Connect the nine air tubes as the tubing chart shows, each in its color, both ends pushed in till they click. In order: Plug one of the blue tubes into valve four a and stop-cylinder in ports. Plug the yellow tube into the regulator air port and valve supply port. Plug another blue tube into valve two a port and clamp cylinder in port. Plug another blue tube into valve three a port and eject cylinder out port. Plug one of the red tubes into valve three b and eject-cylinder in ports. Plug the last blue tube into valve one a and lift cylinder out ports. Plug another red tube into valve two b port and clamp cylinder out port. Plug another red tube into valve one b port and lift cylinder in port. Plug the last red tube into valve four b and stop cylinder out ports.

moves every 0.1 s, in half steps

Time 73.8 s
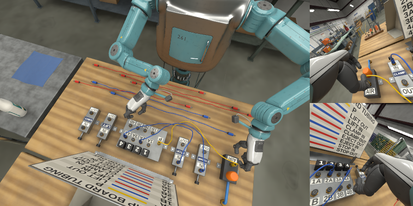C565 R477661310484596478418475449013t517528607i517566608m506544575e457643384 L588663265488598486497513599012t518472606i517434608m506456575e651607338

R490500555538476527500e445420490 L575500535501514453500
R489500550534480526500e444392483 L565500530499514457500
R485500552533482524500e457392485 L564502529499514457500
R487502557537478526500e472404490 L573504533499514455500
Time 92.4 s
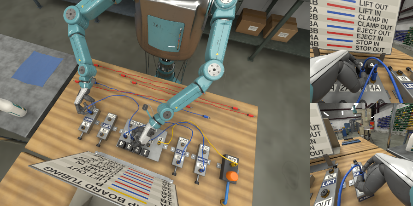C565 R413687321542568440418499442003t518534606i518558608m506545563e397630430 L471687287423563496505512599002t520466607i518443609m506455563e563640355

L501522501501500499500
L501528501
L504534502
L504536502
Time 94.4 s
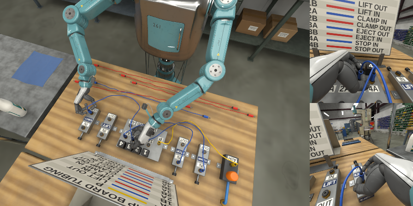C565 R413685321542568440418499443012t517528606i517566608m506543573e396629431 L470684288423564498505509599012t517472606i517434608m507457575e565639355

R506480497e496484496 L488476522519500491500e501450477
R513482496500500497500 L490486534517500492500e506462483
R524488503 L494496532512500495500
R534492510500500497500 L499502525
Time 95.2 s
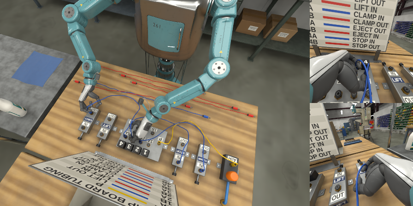C565 R420682323543567440418502443012t517528606i518566608m506543574e396628431 L468683294427568505505499600012t517472606i517434608m507457574e566633351

R496524498503500500500 L499526496501500499500
R497528500m500500501 L503530494
R497534500504500499500 L503536494503498497500
R497542500506500497500i499501500 L502542496504498496500
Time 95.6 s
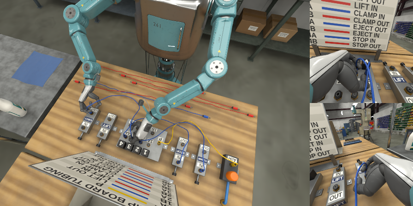C565 R419683323542568440418500443012t517528606i519565607m506543574e396629431 L468685294427568503505500600011t517472606i518435607m506457573e564634352

R500546500507500496500 L503548497m499499501
R501550501509500495500i498502501 L503552497507500496500
R500544500 L501550499i498498501m500499502
L503544500509498498500i498497502
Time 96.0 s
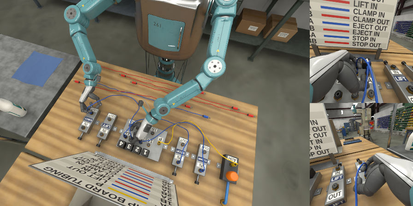C565 R419684323541569440418500443011t517528606i519564607m506543574e397630430 L468686293428569503505501600011t517472606i519436607m506457572e562634353

Ri497503502m500500502 Li497497502m500499503
R499544501 Li497496502m500499504
R499542501 L503542500
R500530500505500493500i496504502 L503530500i496496502
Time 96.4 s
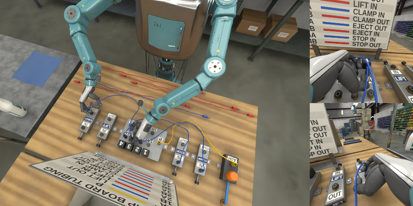C565 R420684323541569440418500443012t517528606i518565607m506543574e397630430 L468686293428569503505501600011t517472606i518435607m506456573e563634353

R500514500502500493500e497496503 L501514501508500500500m500499504
R494496497i496504502 L500494500507500505500
R489480494500500494500 L502478496
R479474489m500501500 L501470483503500503500m500500501
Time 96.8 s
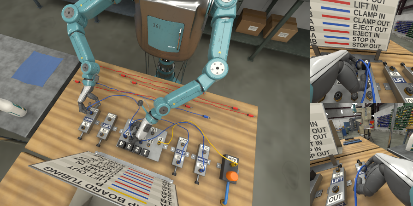C565 R418682322543568441418501443014t517528606i517569610m506543575e396628430 L468683293427568505505498600013t517472606i517431609m506456577e565633352

R472476490497500497500i498500499 L503472470i498500500m500500499
R466478504i500498498m500500499 L514480471i500502499m500500498e499472490
R464474522500500500500i500497498 L529476479m500501498e523474487
R464456538507498507500i500498499 L550464490500500497500e552470485
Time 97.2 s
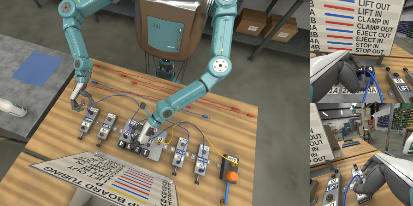C565 R411676324543568440418501443013t517528606i517567608m506544574e393624433 L473678288427568505505498600012t517472606i517433608m506456575e566628349

R467442547512494516500 L561448499498500491500i500501499e567458485
R471432543520488528500i500499500 L555428510494504473500
R476436538529484538500 L547420525492506456500
R471454545532484544500 L557442545491508446500
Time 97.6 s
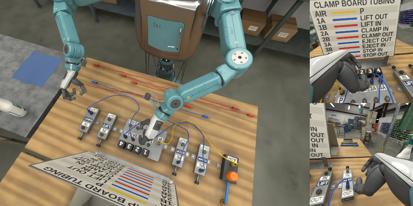C565 R404663334530585456424493436012t517528606i517566608m506543574e389611440 L485663291444583503508502600012t517472606i517433608m506457574e578615346

R463476561533484545500 L576476563491508443500e540432496
R456490570533482545500 L590496572490508441500e545442502
R453496573533482545500 L593502575490508441500e537450505
R454502574533484545500 L593506575491508443500e527458506
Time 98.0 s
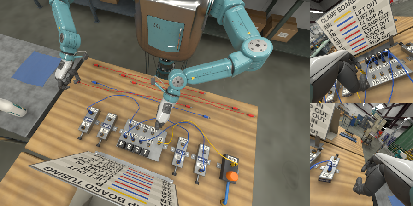C565 R394661350503598480436486424012t517528606i517566608m506543574e387605447 L505663305481598497514505599012t517472606i517433608m506457574e587602346

R455506573532484544500 L593508575491506443500e522460507
R459518567533484543500 L593512575491506443500
R463530561535484544500 L590516575492508440500
R468550554533484545500 L585532569492508440500
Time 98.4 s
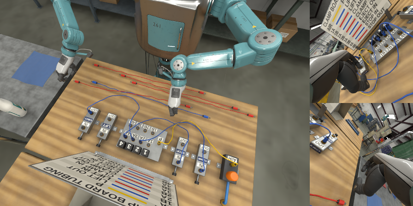C565 R384666365472596502450487414012t517528606i517566608m506543574e386603452 L526665321521597490521505598012t517472606i517433608m506457574e591596347

R471562545532482544500 L579546563490506441500e465500494
R474570543532482544500 L571566557491506443500e448520490
R474574543532484544500e504518472 L565580554491506443500e435540488
R475578541532484544500e506522465 L559588549490506444500e427560491
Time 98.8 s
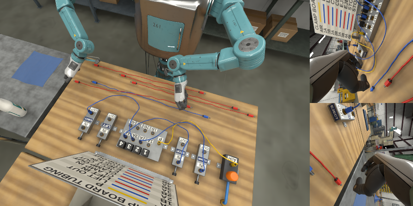C565 R377680375442579517464495407012t517528606i517566608m506543574e387607449 L542679332557580482527502596012t517472606i517433608m506457574e582600346

R478576536528486540500e509532468 L552586542491506451500e429568497
R487566525517490525500e508540479 L533572527496504469500
R495552513507496510500 L514554512499502487500
R500528503 L503528503500500497500
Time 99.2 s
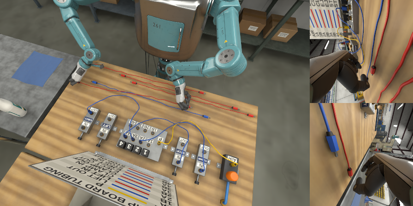C565 R375692380429567522470500404012t517528606i517566608m506543574e388614444 L549692337571567478529500596012t517472606i517433608m506457574e572611346

R501510499
L499502501
hold
R500502500 L500504500
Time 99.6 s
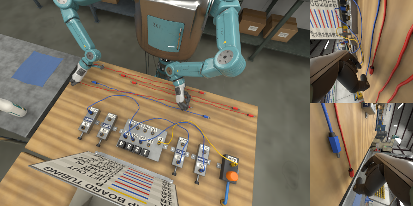C565 R375693379429567522470500404012t517528606i517566608m506543574e388615443 L549693337571567478529500596012t517472606i517433608m506457574e571613346

R499508499 L500516497
R497518500 L501530499
R497526500 L500534500
R500528500501500501500 L500532503
